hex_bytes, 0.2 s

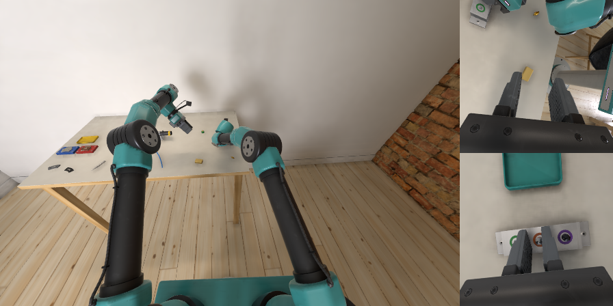R -40 645 843, -6 82 57, 99 0 12, 17. L -228 478 715, 64 75 -15, 17 -34 -93, 40. Camera 687, 0 68 74, 100 0 0

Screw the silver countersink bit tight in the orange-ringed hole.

7D880B7E7800800800D1F80280080180080080091B
